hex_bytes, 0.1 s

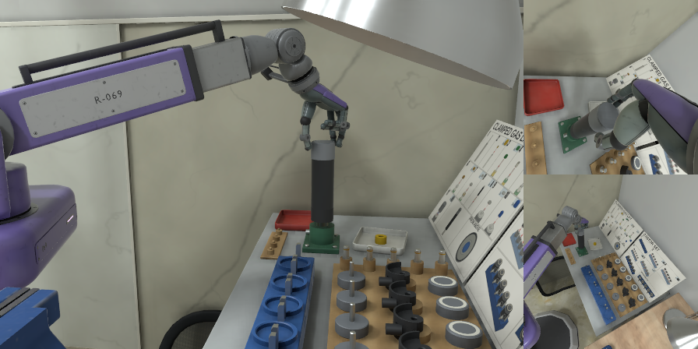R 131 161 1091, 0 100 0, 85 0 52, 62, tips 15 9 122, 24 86 123, 6 86 123, -8 31 79, -18 32 70. Camera 392, 0 21 98, 100 1 0

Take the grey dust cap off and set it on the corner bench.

7FF802814800800800548800800800800800800800800800800800800800800800
